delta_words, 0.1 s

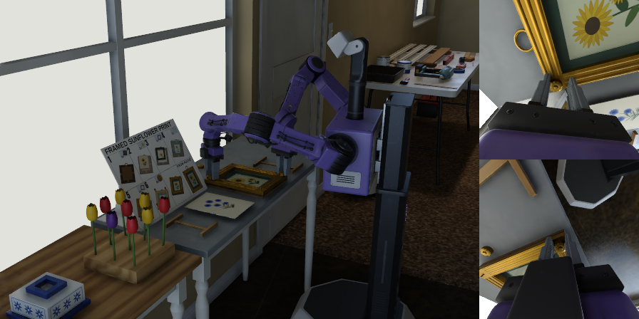R 179 837 2215, 0 100 0, 71 0 -70, 24. L -104 836 2169, 0 100 0, 56 -1 -83, 35. Base. Camera 881, 0 34 94, 100 0 0

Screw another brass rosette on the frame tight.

R right 0 tipaway 0 close 12 L left 1 down 1 near 1 ccw 28 close 1 B500500500
